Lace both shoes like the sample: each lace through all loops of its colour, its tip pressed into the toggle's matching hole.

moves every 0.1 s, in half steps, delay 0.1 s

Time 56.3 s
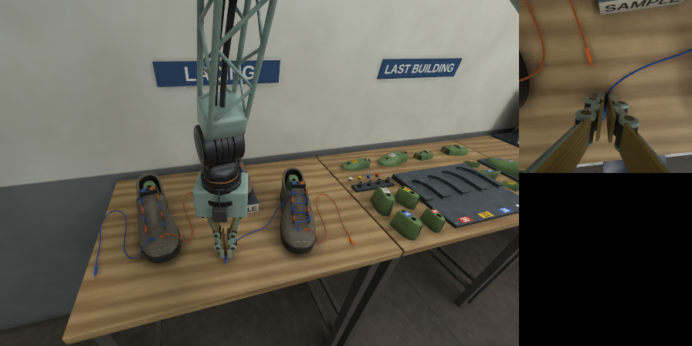C535 R481638357500600501600500502005e508451304

R525430521525502512500
R527424522536500517500
R525422521542500518500
R527424522547502518500
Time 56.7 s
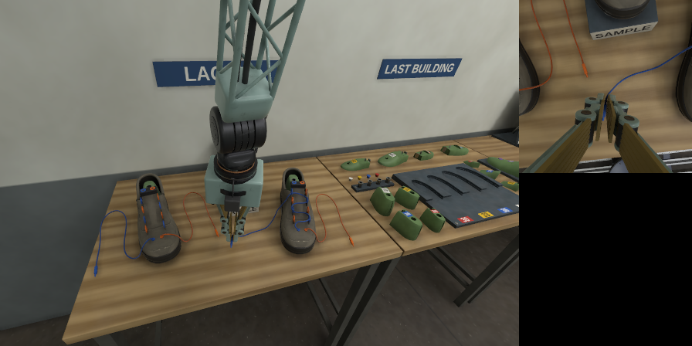C535 R486624361491598518600509501005e518438294

R527426522549502514500
R531434524549500512500
R534440527549500510500
R536446532550502506500
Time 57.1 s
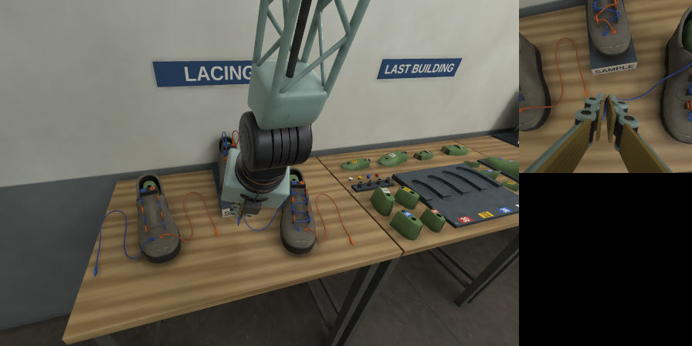C535 R492608365480585550598519506005e526427283

R541456535549504503500
R546464539548506501500
R548474543547506498500
R551482546548508496500
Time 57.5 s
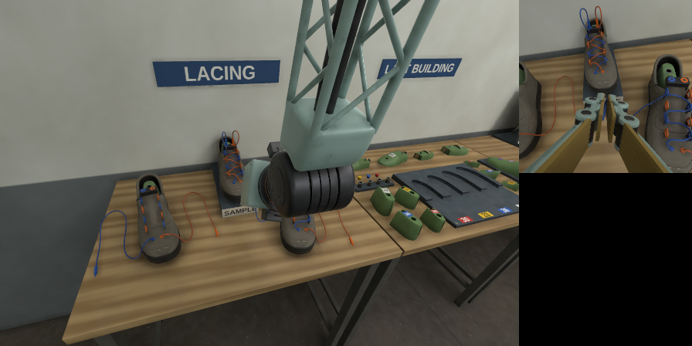C535 R500598372478563575597520512005e528429287

R554488550549508495500
R556492551550510493500
R557494552550510493500
R559498552551510491500
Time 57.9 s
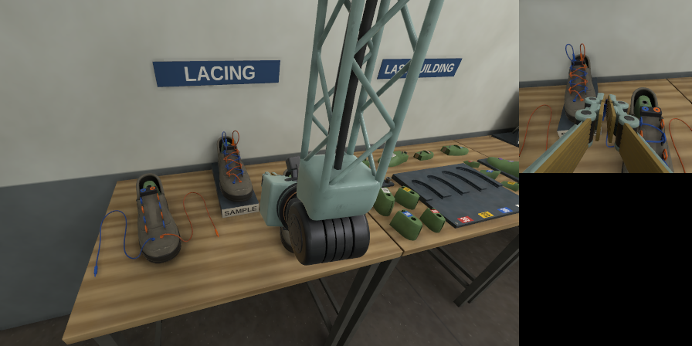C535 R512593382484537591598512513005e526444304

R562504552549512490500
R562512547545512493500
R552522536534512494500
R537530520520508496500
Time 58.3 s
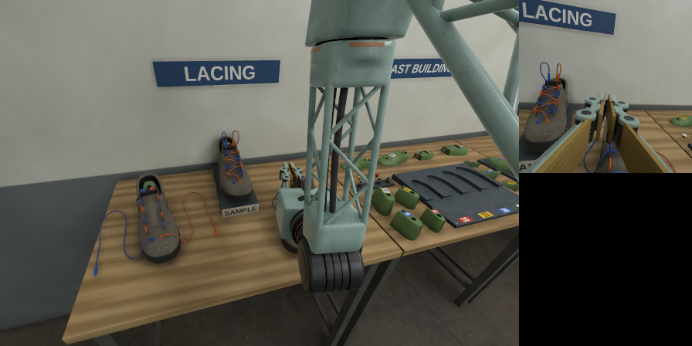C535 R525593393492508599600502508005e527469326

R518526509
hold
R499506502
R499502502497502501500
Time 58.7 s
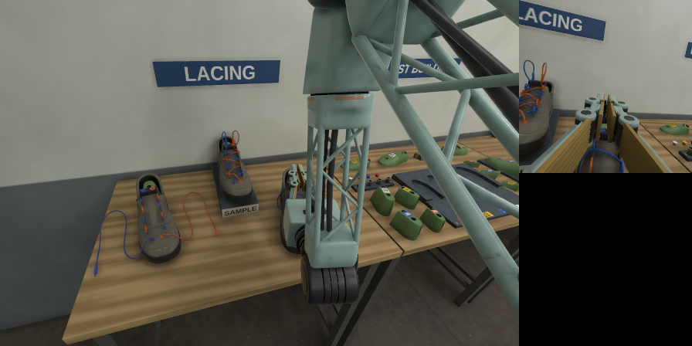C535 R531597395495499600600500505005e529482335

hold
hold
hold
hold
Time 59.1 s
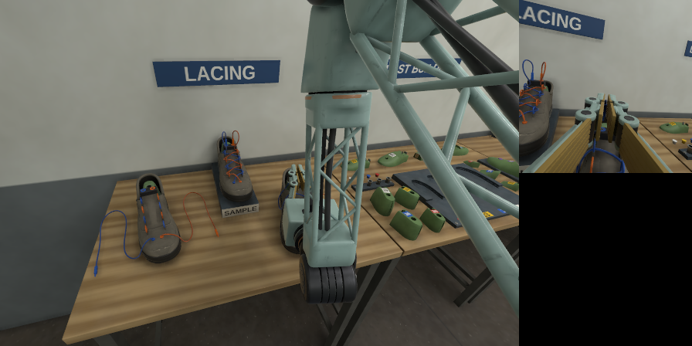C535 R531597395496500600600500504005e528482334

hold
hold
hold
hold
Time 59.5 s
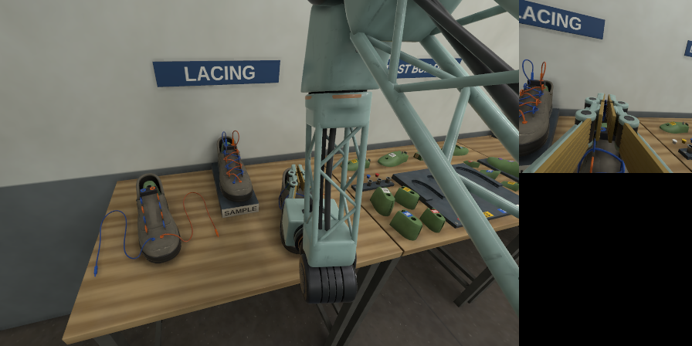C535 R531597396496500600600500504005e528482334

hold
R500510500501500498500
R501520498
R500520500501500498500
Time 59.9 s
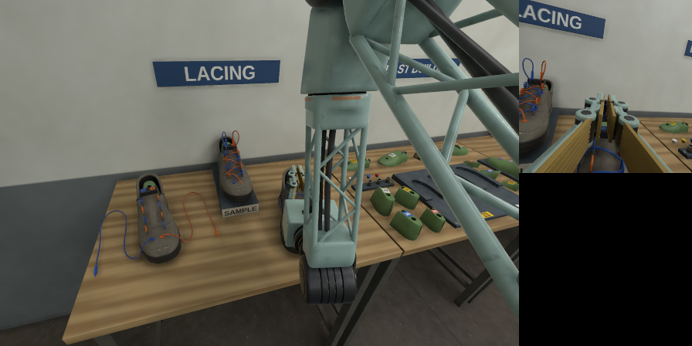C535 R531599395496500600600499504005e528482335

R500512500
R500510500
R501512498
R501514498
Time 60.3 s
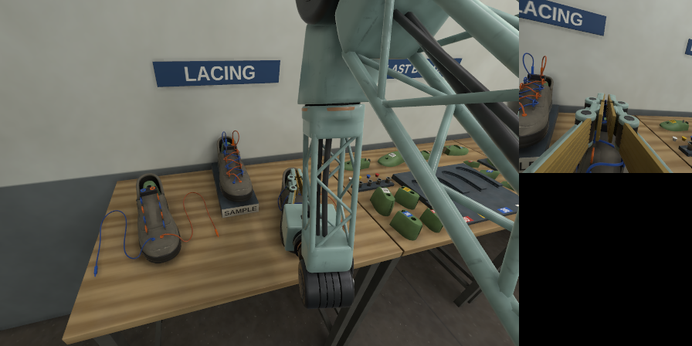C535 R531601395496500600600499504005e527486337

R500516500
R500518500
R500518500
R500514500
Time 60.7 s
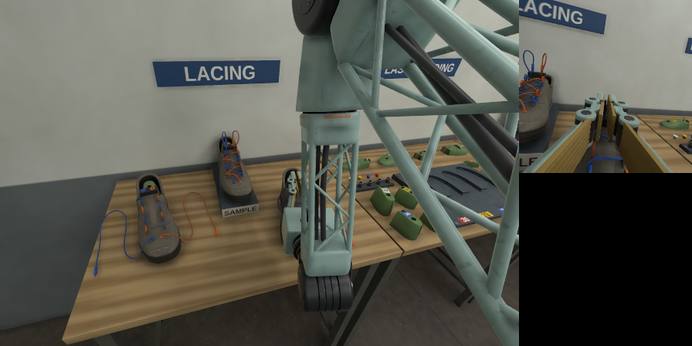C535 R531604395496499600600499504005e527490338

hold
hold
R499506502
R499498502
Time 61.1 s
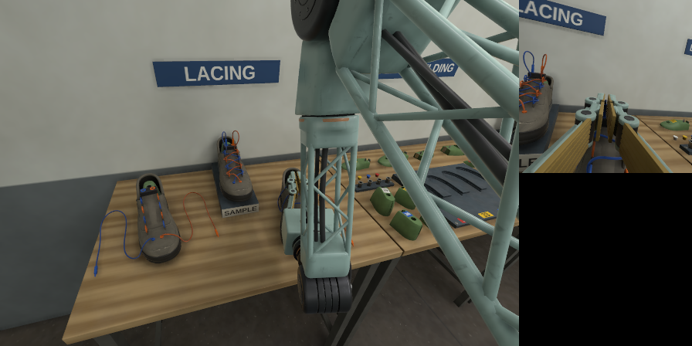C535 R531604395496498600600499504005e527491339

hold
R500498500
hold
hold
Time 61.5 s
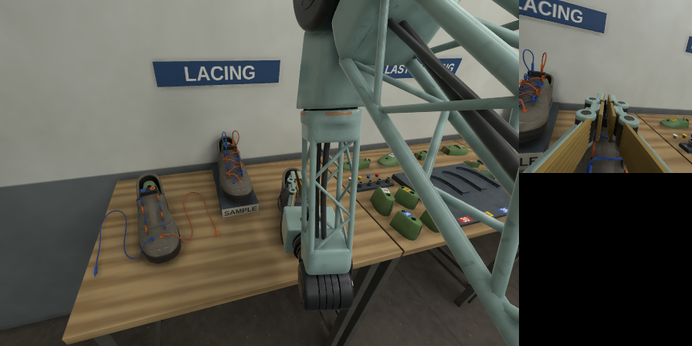C535 R531603395496500600600499504005e527488338

R500500500
R500502500500500500510
R500502500500500500506
hold
hold
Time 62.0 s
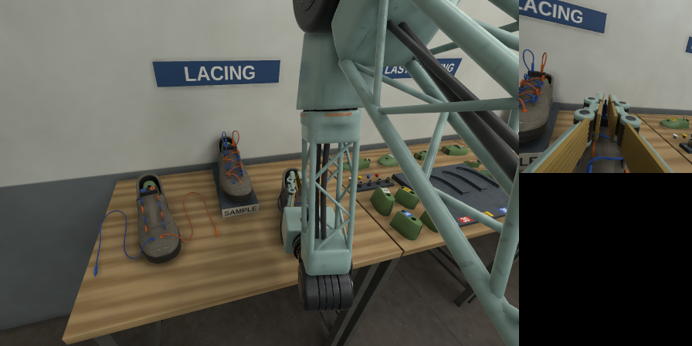C535 R531604395496500600600499504012e527489338

R499500497
R500498487
R500496476
R500494471
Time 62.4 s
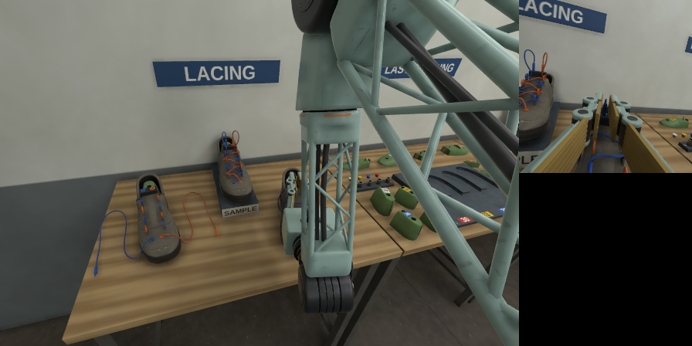C535 R531603393496500600600499504012e527489338

R502494472498500499522
R509494480489502499500
R520494492476504500500
R529492494467504500500
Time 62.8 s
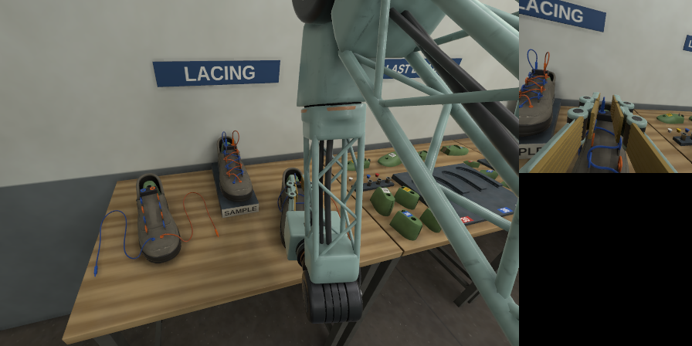C535 R532602389497506600600499503029e526486336

R535492492464504501500
R540494490462504500500
R545496488460504501500
R553498485458504500500
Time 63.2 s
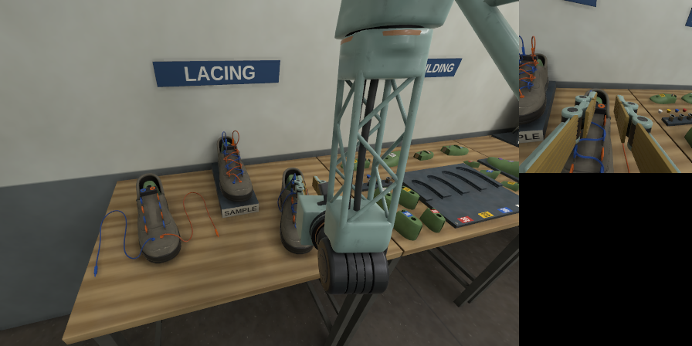C535 R540601387500529596600499500034e535463324

R558504485455504501500
R561510484453504500500
R559518484452502499500
R556526485449502500500
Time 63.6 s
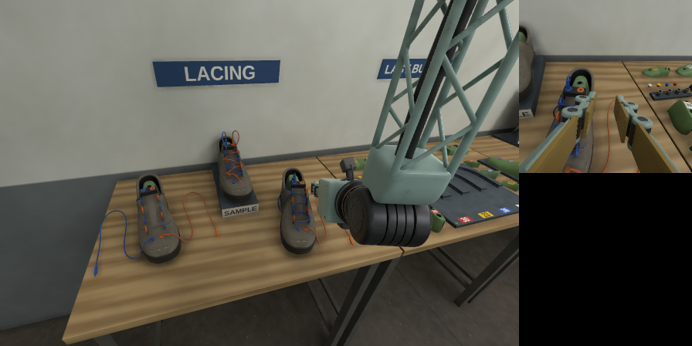C535 R552603384502554584600499498034e549441307

R553532485449500500500
R551534486449498500500
R551540486449498500500
R549546486449498500500
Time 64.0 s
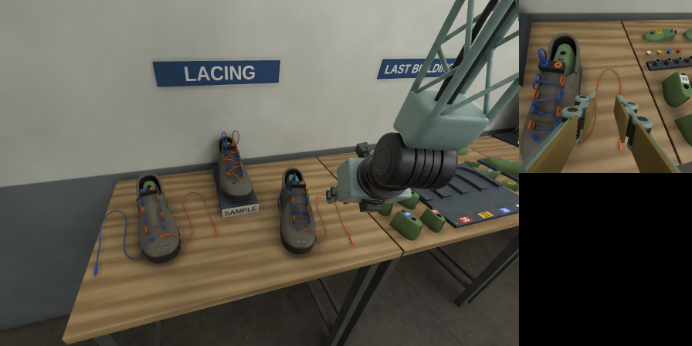C535 R565611381502582558600498500034e563430294

R547550485449496500500
R542558487447494499500
R536560489449494500500
R525560490453494502500
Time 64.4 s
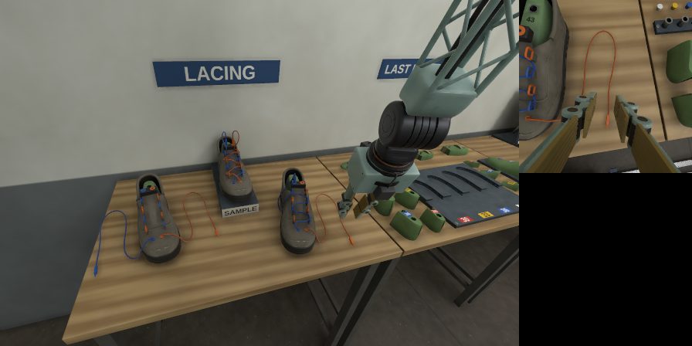C535 R572620379501596529600498504034e568434299

R520558492459492498500
R509550495470494499500
R504542497483498499500
R499528497492498498500
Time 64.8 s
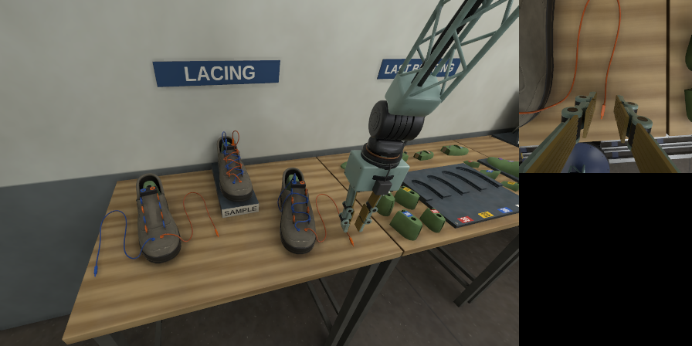C535 R577632378500600501600500509034e572448314

R496520498
R498510499500500500500
hold
R500500500
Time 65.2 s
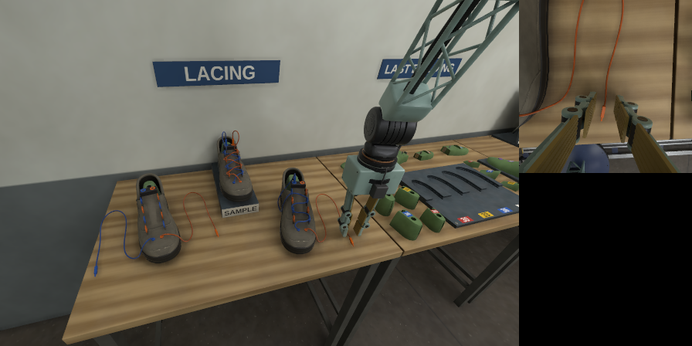C535 R576635378500600500600500509034e572450316

hold
R500502500500502500484
R500510500500506500500
R500520500500508500500
R500522500500506500500
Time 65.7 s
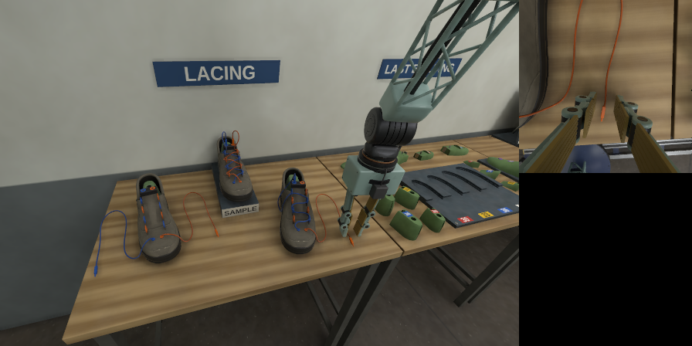C535 R576636378500600500600500507034e572450316

R500516500500504500476
R501508498
hold
hold
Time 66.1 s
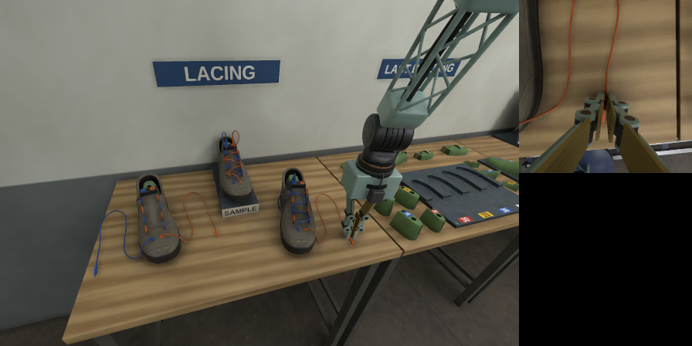C535 R576639378500600500600500504005e572453318

R498498499
R498476495500504500500
R496454485500510500500
R486442456499532502500
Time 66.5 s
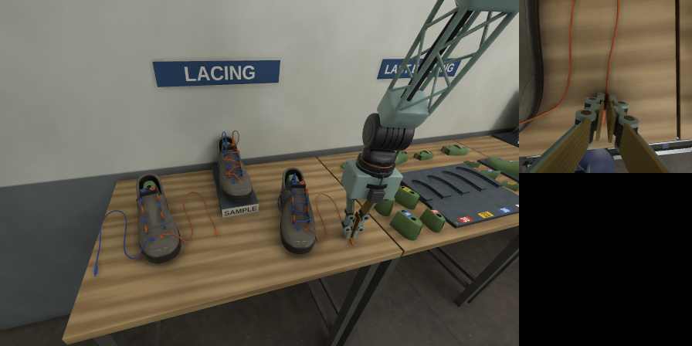C535 R576638377500600500600500503005e572451317

R476446429499554502500
R470452408499566502500
R468456405496570503500
R468462418496570503500
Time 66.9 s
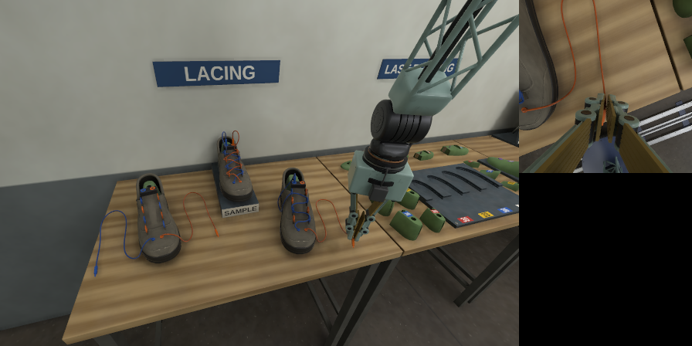C535 R572626364500600502595501469005e569438304

R468464436499566502500
R473472463501556498500
R478478485503546495500
R479482499503542493500
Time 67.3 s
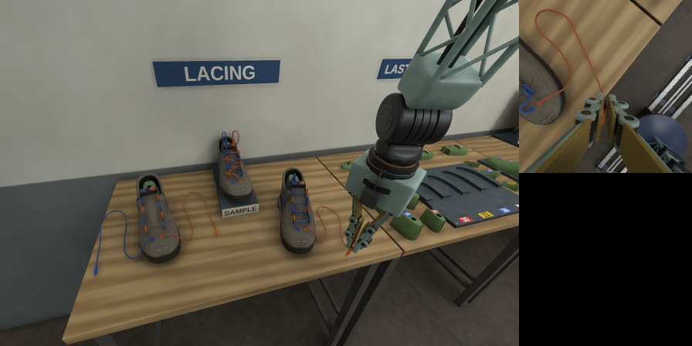C535 R566618350500600505570503428005e565429293

R481480502505538494500
R482482509506534492500
R483486516505534489500
R482486518506534487500
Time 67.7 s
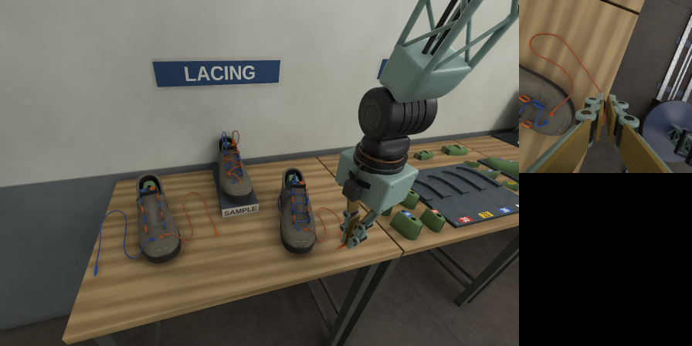C535 R562614350507599507547503412005e558426289

R482486518506534487500
R481482526505536485500
R478480536505542480500
R474482541504546478500
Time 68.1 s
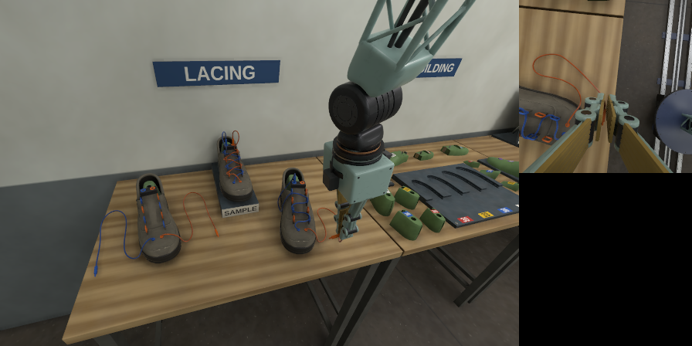C535 R557610356520598507519503402005e548427290

R465484545503552475500
R456490550501556474500
R448506544499548479500
R444522533498536486500
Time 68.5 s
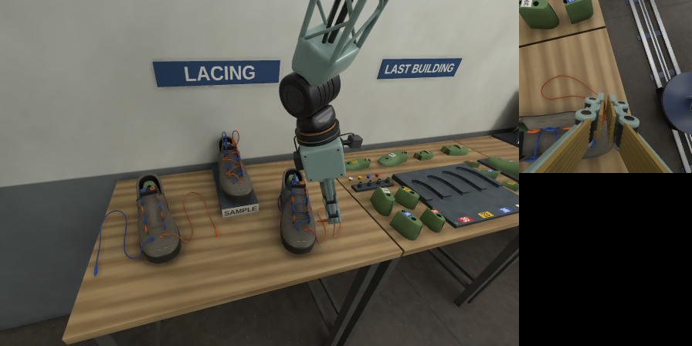C535 R551607364535593499485504401005e538434296

R452528522499524493500
R462524515502516496500
R479514508
hold
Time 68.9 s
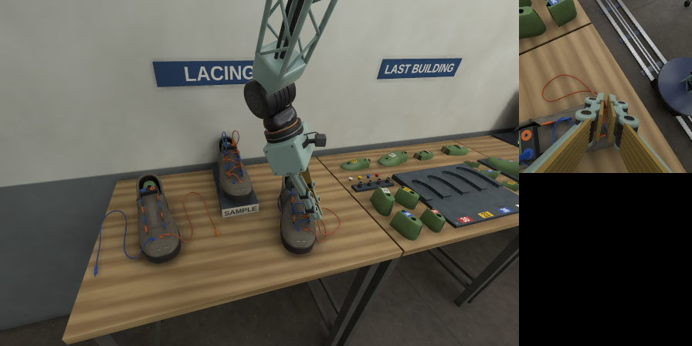C535 R541612369542590489465504406005e528445306

hold
hold
hold
R492508503
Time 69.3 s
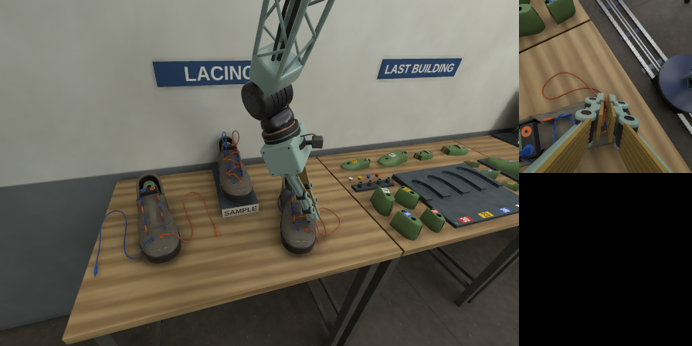C535 R540612370541591490465505406005e528445306

R484516506
R479518508500502500500
R480514506501500503500
R480514506504500506500
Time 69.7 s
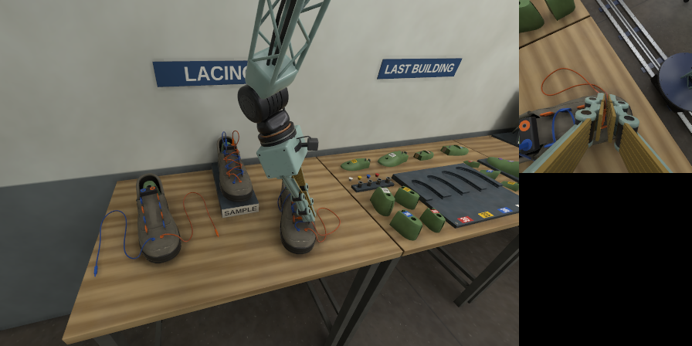C535 R537615371541590489464505407005e526448308

R481512507505500509500
R488510506507500519500
R497508501509500528500
R503506499512500535500
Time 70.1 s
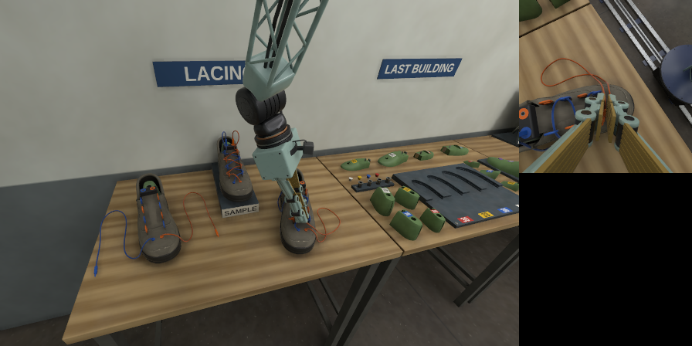C535 R533618372534594492464505407005e529446307

R503506499513500533500
R503502499508500520500
R502500501503500508510
R499500502499500502505
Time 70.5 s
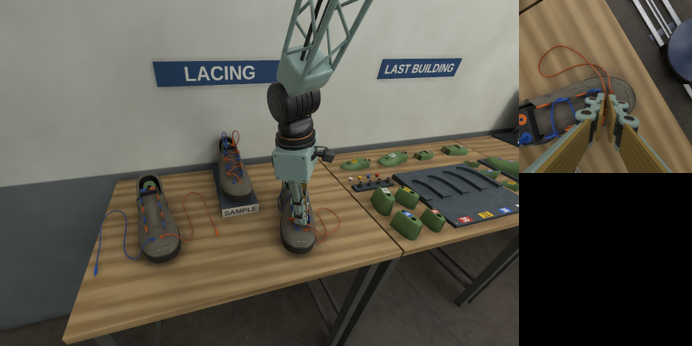C535 R534619372517599499464506407005e536441304

R500500500
hold
R500496500
R502482501503490504500
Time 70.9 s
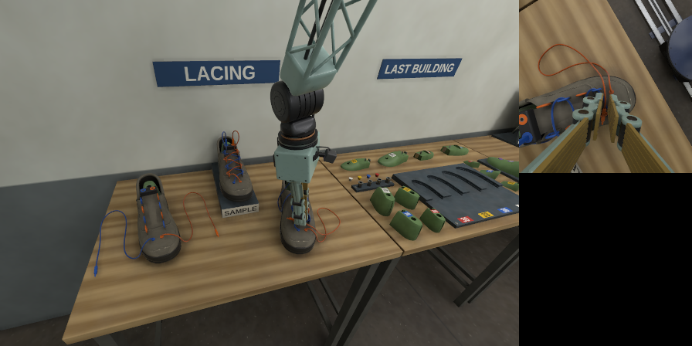C535 R533619372516599499464505407011e537441304

R500466500506476507513
R494462499506470510500
R479472503508468511500
R463486507506466512500
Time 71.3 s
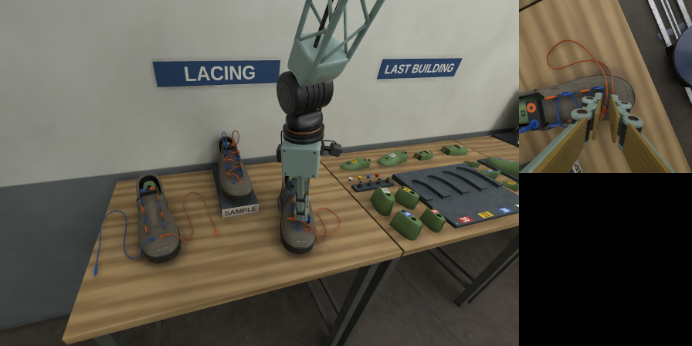C535 R532612372511599505479508402024e540434297

R455496507505468513500
R459510507504474511500
R473522505503482508500
R488530501
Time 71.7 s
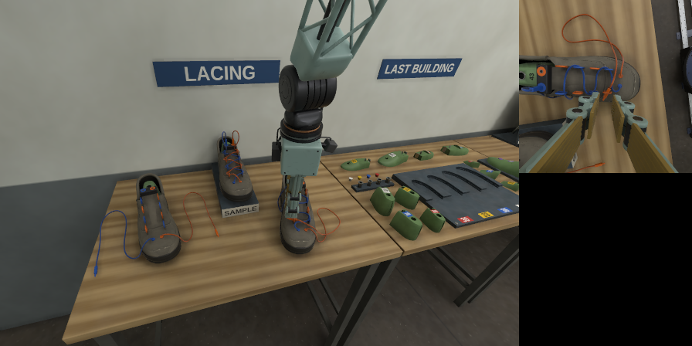C535 R525612373503599510498510401024e539434296

R499534502500498504500
R503530499
R503524499
R501514498500500500500
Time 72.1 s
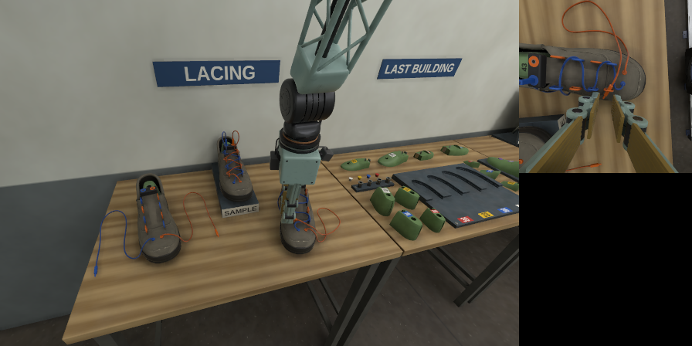C535 R524619374500599510502510401024e539438301

hold
hold
hold
R500500500500500500476
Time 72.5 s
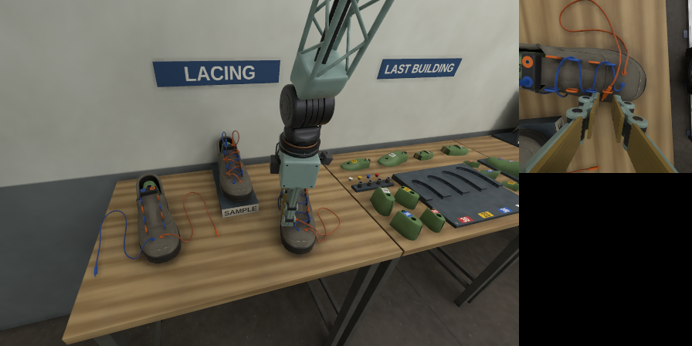C535 R524620373500599510502510401024e539438301

hold
hold
hold
hold
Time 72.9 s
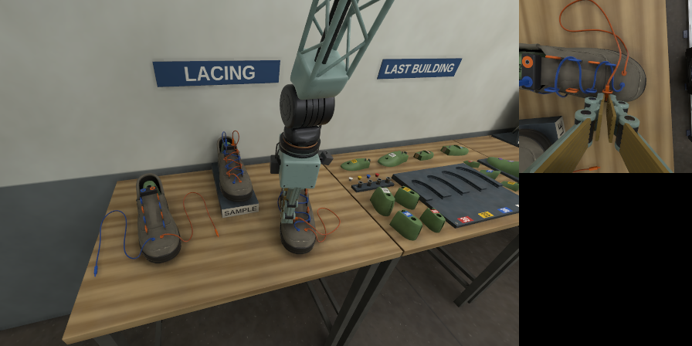C535 R524620373500599510502510401005e539438301

hold
R488500501
R469498501
R452494499500498500500
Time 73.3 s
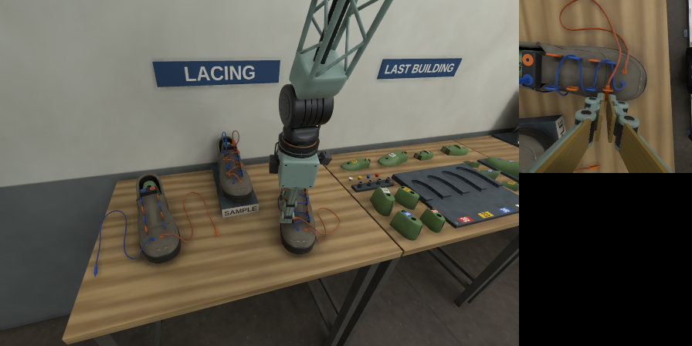C535 R522620374500599510502510401005e538438301

R445488498
R444474502500492500500
R444454507497486501500
R438428508497478501500
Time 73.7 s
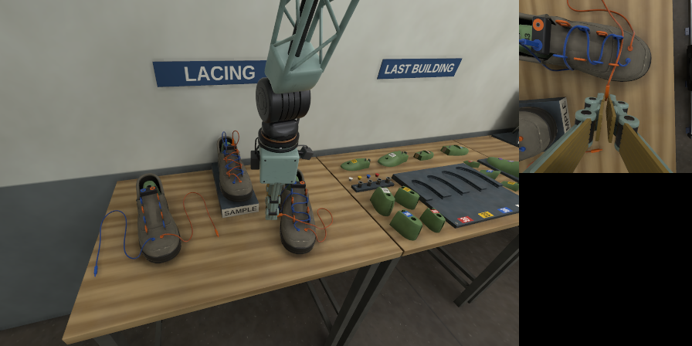C535 R509614374500599510508510401005e531436297

R432402512495468502500
R423382512495462502500
R422374516496460500500
R419372517496458500500
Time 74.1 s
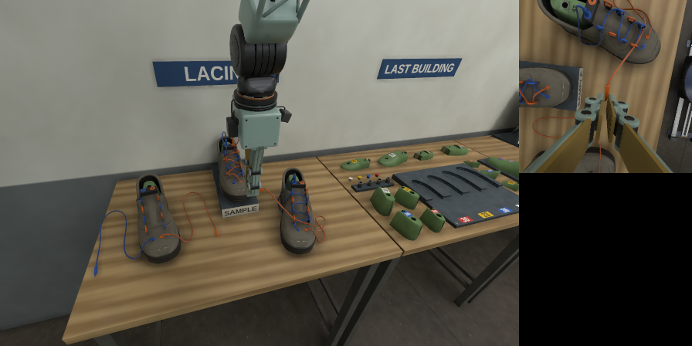C535 R493591377498600507533508406005e528430287

R418372519494458499500
R416372518494458499500
R416372518496458500500
R419372517496458500500
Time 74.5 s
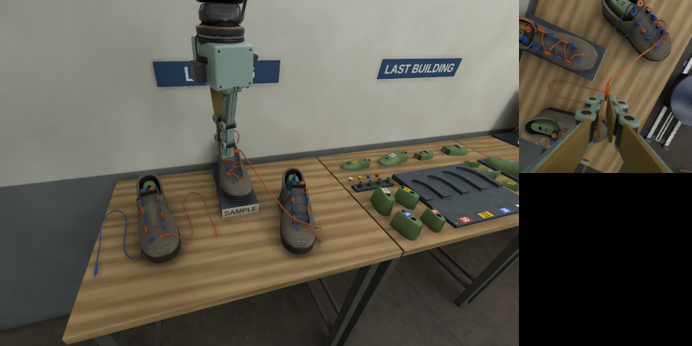C535 R476563380498600503561504421005e523427281

R421374518496460498500
R425386518496464498500
R434402513496468498500
R451432510498472499500
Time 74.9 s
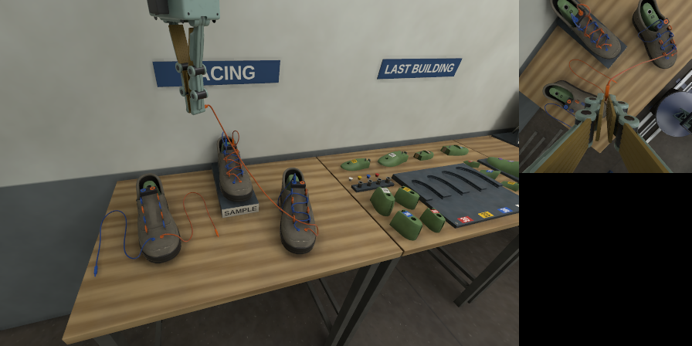C535 R462540383500600501578501438005e518428281

R467462504497474501500
R484506497499476502500
R501548489499476502500
R514588480500474500500
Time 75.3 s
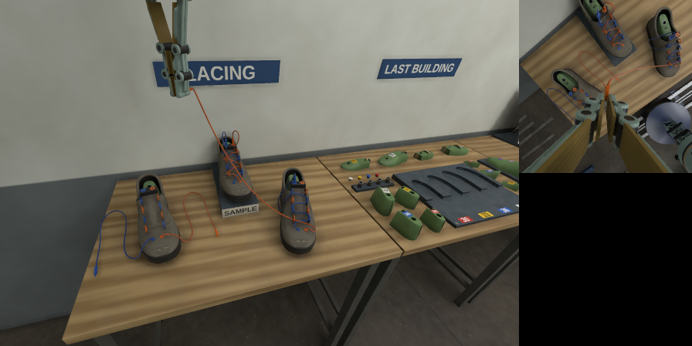C535 R456535382500600500589500454005e514431282

R524614474500468500500
R528634469500464500500
R530640465502460501500
R529644463502458501500
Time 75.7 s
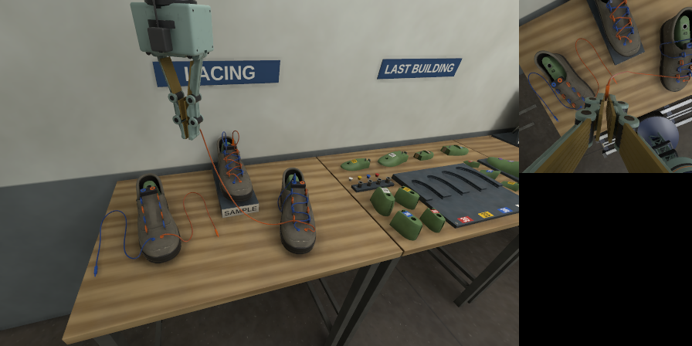C535 R461561377500600500597500477005e514431282

R529644463500458500500
R528644465500458500500
R528644465500458500500
R528644465500458500500
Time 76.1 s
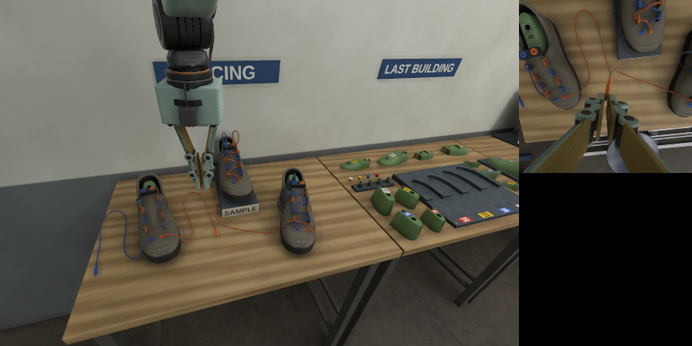C535 R468596368500600500599500512005e512436289

R530644465500460500500
R529630463502464501500
R528608460502472501500
R528582456502480501500
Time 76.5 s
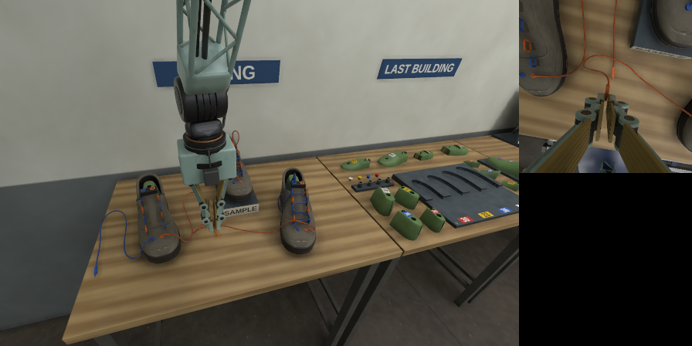C535 R474624360500600500592500538005e508445298

R526562455500486500500
R527544448
R528536445499498497500
R525530448
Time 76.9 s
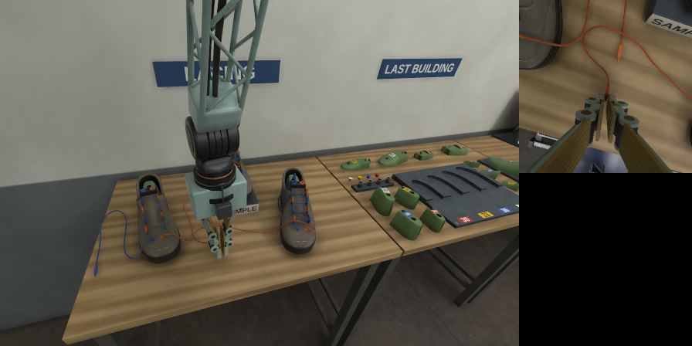C535 R479634351499600500590500544005e507447299

R521522455
R515514469498500499510
R507506486498500499508
hold
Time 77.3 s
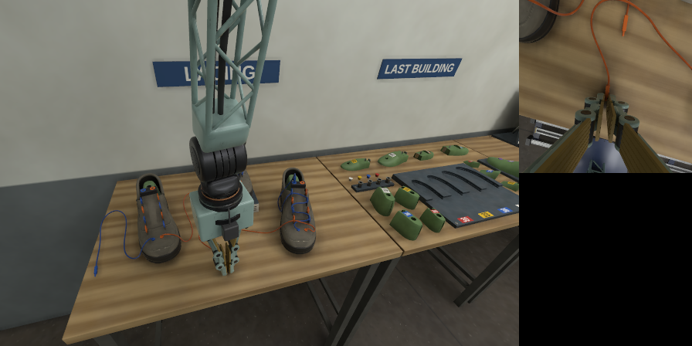C535 R483638343500600501590500544011e507447299

hold
R497494505498500499520
R495484511
R490480522
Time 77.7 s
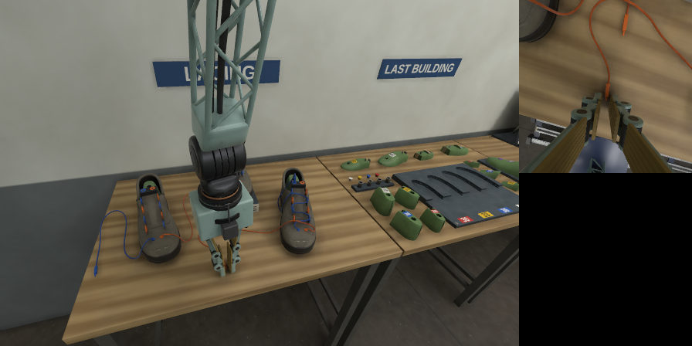C535 R482637344500600500590500544026e507447298

R482488538
R479496545
R482500538
R490498522
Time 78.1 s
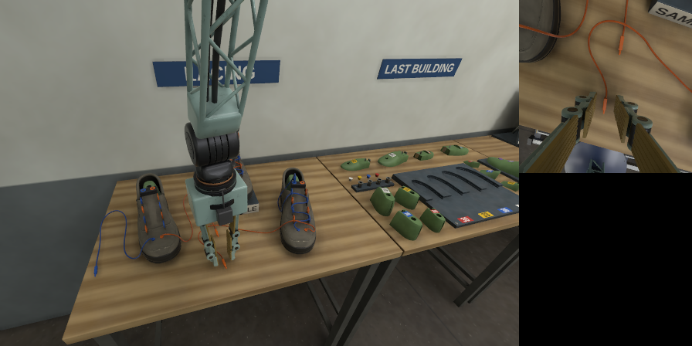C535 R478635352501600499590500544034e506449300

R495498511
hold
hold
hold
